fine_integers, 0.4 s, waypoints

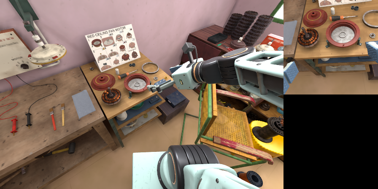R 360 37 319, 58 46 -67, 66 -75 6, 138. Base. Camera -6 134 669, 63 -2 -78, -4 -100 0
36041,3682,31927,-24833,-9849,-11389,13799,0,0,0

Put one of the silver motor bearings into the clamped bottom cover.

36193,3573,31862,-24826,-9837,-11360,13800,6065,-3519,1678
